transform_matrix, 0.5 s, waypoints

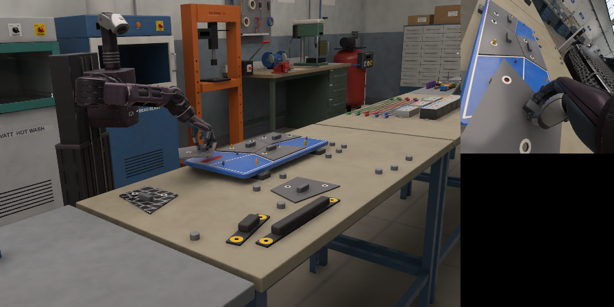R 461 -230 103, -1 -1 -100, 95 31 -1, 14, tips 13 26 104, 20 52 105, 5 52 105, -8 34 48, -18 34 44. Base. Camera 819 -1639 468, -18 95 -26, 98 17 -3
matrix: -0.314 0.949 -0.007 0.461 0.949 0.314 -0.010 -0.230 -0.007 -0.009 -1.000 0.103; gripper: 0.014; thumb: 0.013 0.026 0.104; index: 0.020 0.052 0.105; middle: 0.005 0.052 0.105; ring: -0.008 0.034 0.048; little: -0.018 0.034 0.044
base: 0.000 0.000 0.000

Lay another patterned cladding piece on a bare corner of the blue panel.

matrix: 0.329 0.944 -0.001 0.493 0.944 -0.329 -0.002 -0.160 -0.002 -0.001 -1.000 0.096; gripper: 0.000; thumb: 0.014 0.039 0.100; index: 0.019 0.046 0.103; middle: 0.005 0.046 0.102; ring: -0.008 0.035 0.048
